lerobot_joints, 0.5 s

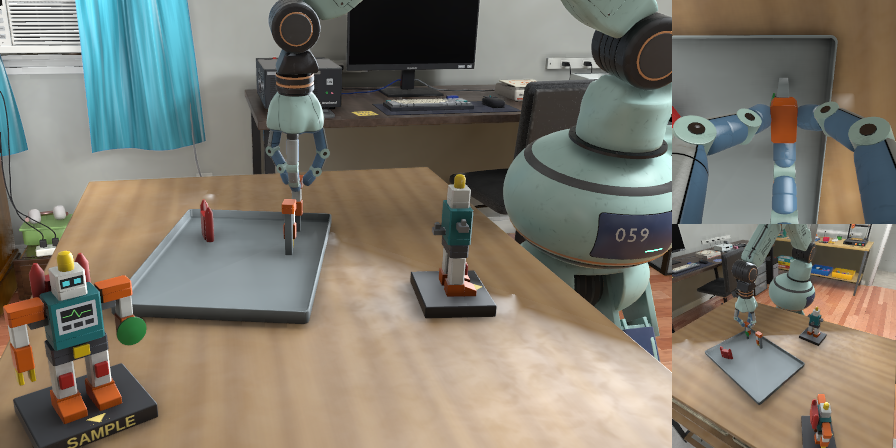R joints 88 45 85 2 51 -137, -29 -577 101, -12 2 -99, 67 74 -7, 18, tips 0 -17 147, 15 9 146, -14 9 147. Torso joints 269. Base. Camera 1053 -667 423, -93 14 -35, 14 99 1
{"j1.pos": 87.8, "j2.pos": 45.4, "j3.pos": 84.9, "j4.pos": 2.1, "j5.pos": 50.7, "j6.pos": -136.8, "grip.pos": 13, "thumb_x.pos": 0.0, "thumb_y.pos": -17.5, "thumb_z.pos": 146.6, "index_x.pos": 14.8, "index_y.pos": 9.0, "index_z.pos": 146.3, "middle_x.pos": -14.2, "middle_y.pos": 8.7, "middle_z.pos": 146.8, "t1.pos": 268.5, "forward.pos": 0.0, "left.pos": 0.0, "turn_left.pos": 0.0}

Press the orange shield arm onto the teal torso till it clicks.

{"j1.pos": 88.2, "j2.pos": 42.7, "j3.pos": 84.0, "j4.pos": 2.0, "j5.pos": 54.3, "j6.pos": -136.5, "grip.pos": 3, "thumb_x.pos": 0.0, "thumb_y.pos": -8.5, "thumb_z.pos": 143.2, "index_x.pos": 5.8, "index_y.pos": 2.0, "index_z.pos": 140.3, "middle_x.pos": -3.3, "middle_y.pos": 1.5, "middle_z.pos": 141.3, "t1.pos": 268.6, "forward.pos": 0.1, "left.pos": 0.0, "turn_left.pos": 0.0}
